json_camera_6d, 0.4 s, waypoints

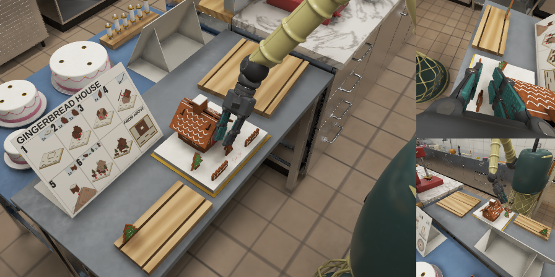R 50 -3 1243, -38 89 27, -79 -46 42, 24. Camera 1082, -1 -65 -76
{"arm": {"position": [0.050, -0.003, 1.243], "rotation": [-0.491, 0.053, -0.870, -0.785, -0.460, 0.415], "gripper": 0.024}}

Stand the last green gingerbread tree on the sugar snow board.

{"arm": {"position": [-0.055, 0.064, 1.170], "rotation": [-0.482, 0.022, -0.876, -0.782, -0.463, 0.418], "gripper": 0.024}}
